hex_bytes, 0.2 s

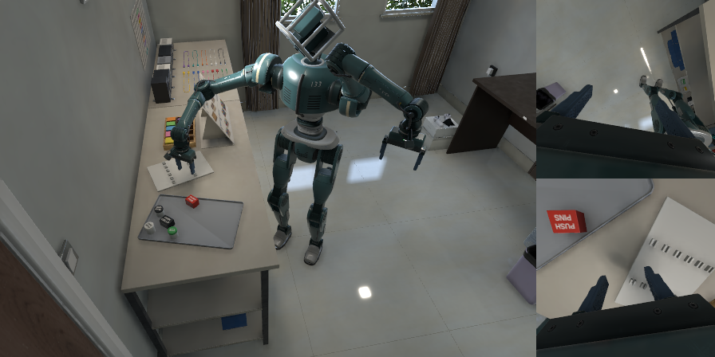R -399 1079 1229, -1 100 0, -91 -1 41, 64. L 465 767 920, 0 100 0, -87 0 49, 110. Base. Camera 1984, 0 68 73, 100 0 0

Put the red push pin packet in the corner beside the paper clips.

A016428078017FA9006B7800800800800800800000800800800
